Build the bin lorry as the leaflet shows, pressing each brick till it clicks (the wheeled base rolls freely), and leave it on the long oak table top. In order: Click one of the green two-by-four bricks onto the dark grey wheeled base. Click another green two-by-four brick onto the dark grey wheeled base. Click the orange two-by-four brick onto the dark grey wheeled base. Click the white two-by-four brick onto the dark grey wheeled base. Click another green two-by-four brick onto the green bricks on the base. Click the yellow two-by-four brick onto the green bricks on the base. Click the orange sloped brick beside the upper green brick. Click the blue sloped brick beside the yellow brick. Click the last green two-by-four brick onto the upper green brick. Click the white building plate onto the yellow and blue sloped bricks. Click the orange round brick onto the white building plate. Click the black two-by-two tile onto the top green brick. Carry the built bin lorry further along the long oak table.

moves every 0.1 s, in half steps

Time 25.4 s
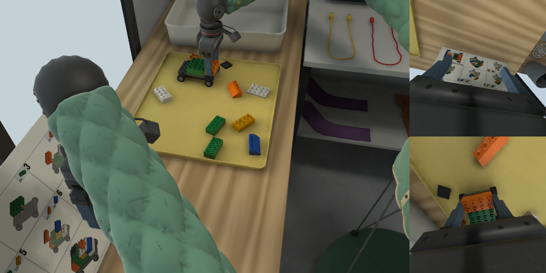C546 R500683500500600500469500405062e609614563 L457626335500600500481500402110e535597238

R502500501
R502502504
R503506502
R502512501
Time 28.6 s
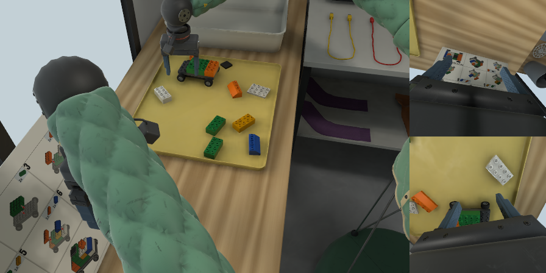C546 R476678486500600500400500507079e586604549 L457626334500600500481500402110e535597238

R458508473500574500500e443492459
R458510473500574500500e442498458
R459514474502572501500e446500458
R458516476501570503500e446502458
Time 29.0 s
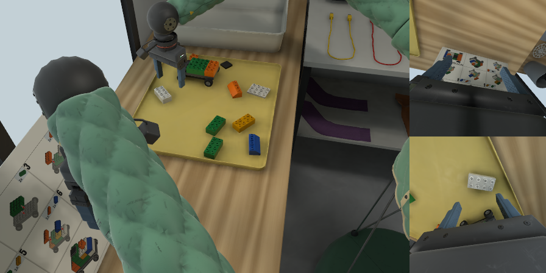C546 R466681480500600500423500563079e576602541 L457626334500600500481500402110e535597238

R461516478499564502500e450504460
R474516485500548500500
R482512490500532500500
R492504494499516502500
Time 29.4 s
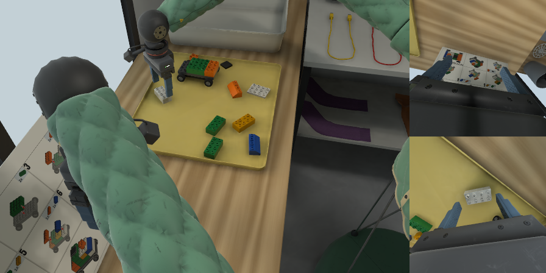C546 R460685477501600500446500584079e570601536 L457626334500600500481500402110e535597238

R500500500
R503498502502500501500
hold
R503496499500500500500
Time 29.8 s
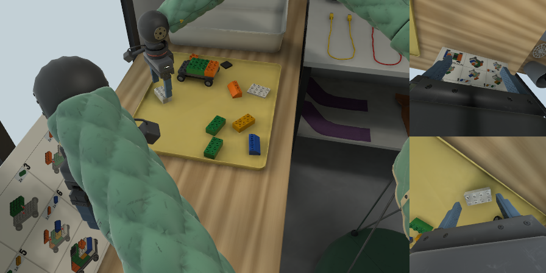C546 R460685477500600500447500585079e570601535 L457626334500600500481500402110e535597238

R502500501
R501514503
R501530503
R502532501
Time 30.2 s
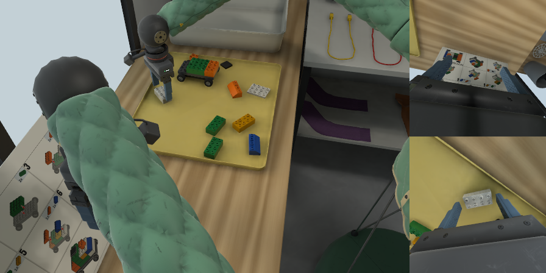C546 R460689477500600500447500585079e569603535 L457626334500600500481500402110e535597238

R503526502
R503510502
hold
hold
